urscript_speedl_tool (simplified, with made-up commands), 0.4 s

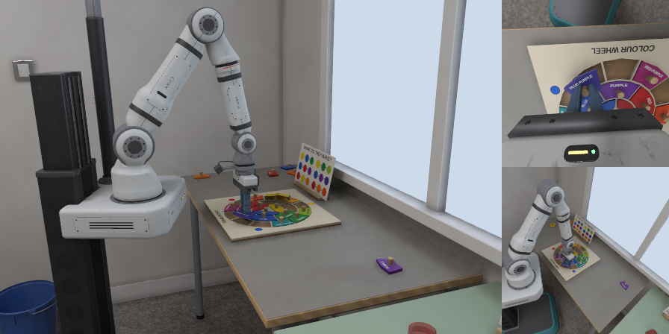R -29 512 1364, 0 100 -1, -36 1 93, 13. Base. Camera 575, -1 26 97, 100 2 0

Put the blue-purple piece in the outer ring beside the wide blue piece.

speedl(in_tool([0.010, 0.024, 0.044, 0.00, 0.00, -0.01]), a=5)
rq_move(254)
set_base([0.000, 0.000, 0.000])
